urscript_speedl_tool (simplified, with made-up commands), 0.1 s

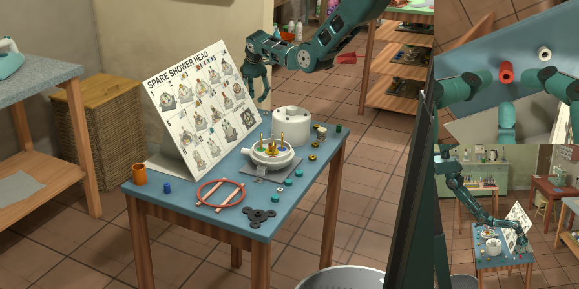R 116 705 1638, 0 100 -1, 13 -1 -99, 33, tips 0 -25 152, 21 12 152, -22 13 152. Base. Camera 766, -1 48 88, 100 2 0

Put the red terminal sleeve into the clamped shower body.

speedl(in_tool([0.002, 0.003, 0.005, 0.01, 0.00, -0.04]), a=5)
rq_move(198)
set_thumb([0.000, 0.000, 0.000])
set_index([0.000, 0.000, 0.000])
set_middle([0.000, 0.000, 0.000])
set_base([0.000, 0.000, 0.00])
